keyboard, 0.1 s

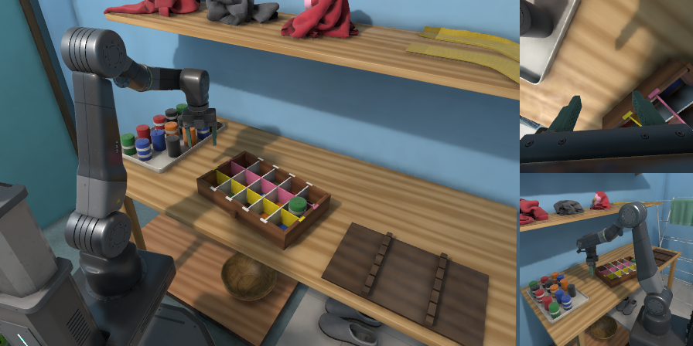R -199 637 1038, 0 100 -1, 99 0 11, 75. Base. Camera 768, 0 60 80, 100 -1 0

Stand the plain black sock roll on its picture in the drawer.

> a19 w15
